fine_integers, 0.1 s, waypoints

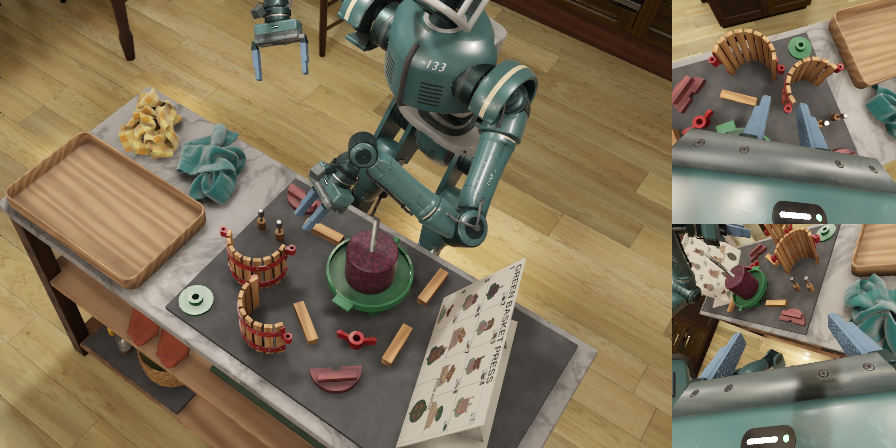R 319 -250 295, 49 64 -59, 60 -74 -30, 110. L 559 88 243, 62 -19 -76, -36 -93 -6, 35. Base. Camera 1269 833 1594, -44 -41 -80, -71 70 4
31947,-25010,29488,-23096,-6333,-9664,11000,55930,8790,24276,28319,-5630,10514,3541,0,0,0

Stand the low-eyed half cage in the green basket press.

31954,-25024,29472,-23090,-6333,-9662,11000,60382,7612,22230,29554,-2739,9909,3541,-61,-20,3
